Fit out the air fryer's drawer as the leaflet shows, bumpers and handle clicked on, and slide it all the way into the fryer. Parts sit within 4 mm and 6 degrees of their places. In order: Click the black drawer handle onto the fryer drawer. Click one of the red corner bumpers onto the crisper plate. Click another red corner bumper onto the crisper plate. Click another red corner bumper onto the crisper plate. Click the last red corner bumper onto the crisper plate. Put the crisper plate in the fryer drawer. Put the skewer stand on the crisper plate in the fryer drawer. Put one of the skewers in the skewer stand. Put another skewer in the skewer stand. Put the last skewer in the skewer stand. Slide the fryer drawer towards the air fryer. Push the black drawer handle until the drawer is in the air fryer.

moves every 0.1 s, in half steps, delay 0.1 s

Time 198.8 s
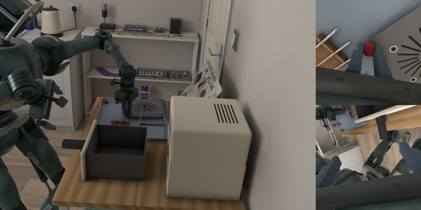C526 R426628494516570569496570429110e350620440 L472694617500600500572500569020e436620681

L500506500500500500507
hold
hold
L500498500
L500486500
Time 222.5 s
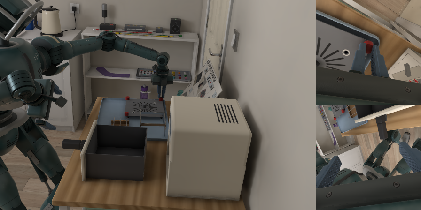C526 R425627494517570569496571429110e350620440 L515692665501600500597499524012e442620675

L500544500
L498540500
L498528500
L498514500
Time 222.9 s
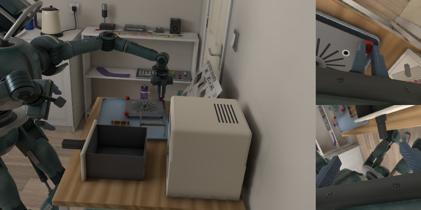C526 R425628493517570569496571429110e350620440 L515692665501600500597498524012e442621675

L500502500
L500492500498500502518
L500490500e500488498
Le498490500
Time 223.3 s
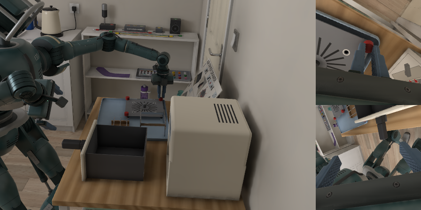C526 R426628494516570569496570429110e350620440 L515691665500600500597500524018e442621675

hold
L500504500
L500514500
L500522500
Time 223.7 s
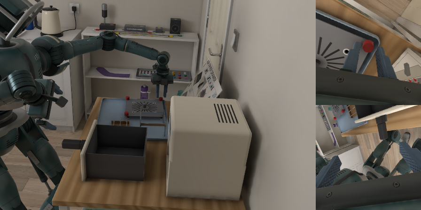C526 R426627494516570569496570429110e350620440 L515691665500600500597500524030e442619675

L500518500
hold
hold
L500500500500500500470
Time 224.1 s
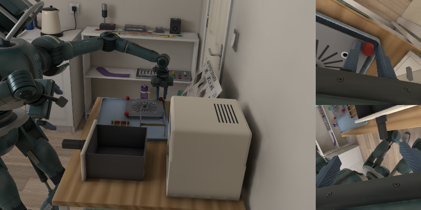C526 R426628494516570569496570429110e350620440 L515694665500600500597500524030e442620674

hold
hold
hold
hold
